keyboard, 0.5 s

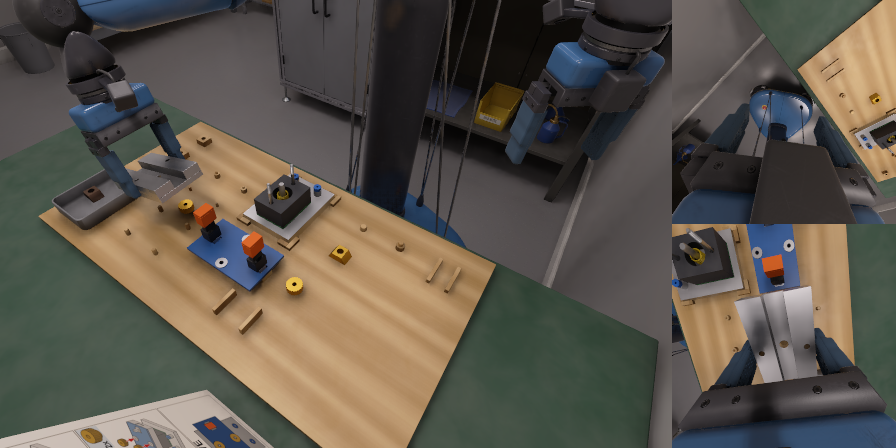R -271 375 435, 24 96 -16, -56 0 -83, 76. L 284 279 384, 0 100 0, -100 0 -10, 94. Base. Camera 481, 1 74 67, 100 -2 0

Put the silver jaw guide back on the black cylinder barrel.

R> d116 r17 w5 i6 j8 x10
